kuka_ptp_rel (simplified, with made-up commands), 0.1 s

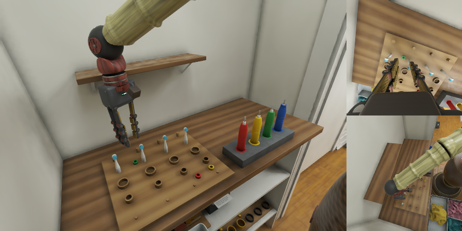R joints -28 35 17 63 0 65 18, 668 345 127, -1 -1 -100, 18 -98 0, 34. Torso joints 183. Base. Camera 220 510 432, 70 -54 -47, -64 -76 -7

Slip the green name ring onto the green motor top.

PTP_REL {A1 -0.07, A2 0.11, A3 0.06, A4 -0.05, A5 0.00, A6 -0.12, A7 0.07}
